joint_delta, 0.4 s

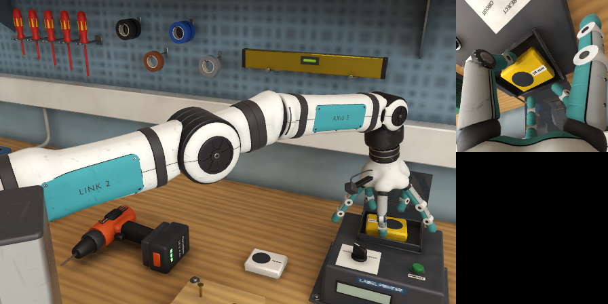R joints 81 76 20 -1 73 -37, 186 -799 141, 2 -19 -98, 72 -68 14, 85, tips 0 -54 146, 102 -33 138, 29 37 146, -30 39 147, -94 -30 143. Torso joints 781. Camera -480 -163 629, 87 -34 -37, -36 -93 0

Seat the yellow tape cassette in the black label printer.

R519327726505430481502t500503500i510497491m501503501r500502500l483494488
